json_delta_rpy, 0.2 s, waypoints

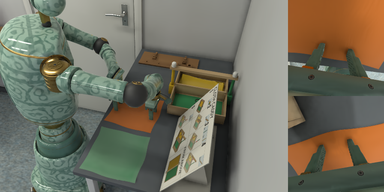R 488 -250 13, 1 0 -100, -68 -74 0, 49. L 343 -119 14, 0 0 -100, -68 -74 0, 49. Base. Camera 88 -1104 971, 28 69 -66, 93 -38 0

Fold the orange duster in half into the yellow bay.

{"right": {"position": {"x": 1.4, "y": -1.7, "z": -2.5}, "rotation": {"roll": 0.1, "pitch": 0.2, "yaw": 0.0}, "grip": 0.36}, "left": {"position": {"x": -0.8, "y": 1.6, "z": -3.4}, "rotation": {"roll": 0.2, "pitch": 0.1, "yaw": 0.1}, "grip": 0.39}, "base": {"forward": 0.2, "left": 0.0, "turn_left": 0.0}}
